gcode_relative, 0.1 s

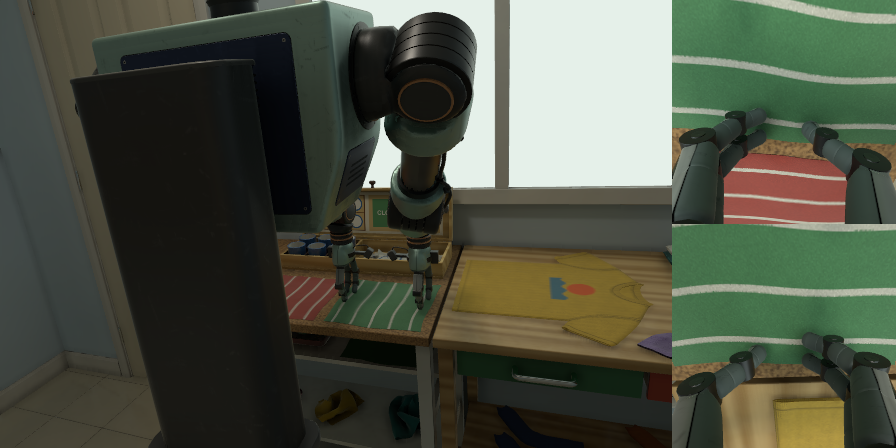R 583 -103 22, 0 0 -100, 100 0 0, 34, tips 0 -26 145, 12 25 146, -12 25 147. L 591 104 22, 0 0 -100, -100 0 0, 34, tips 0 26 145, 12 -25 147, -12 -25 147. Base. Camera -515 -341 599, 88 36 -30, 35 -93 -10

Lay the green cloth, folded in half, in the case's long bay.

T1 G91 G1 X0.0 Y0.0 Z-3.1 A0.0 B0.0 C0.0 S33.9
T2 G91 G1 X0.1 Y0.1 Z-3.0 A0.0 B0.0 C0.0 S34.3
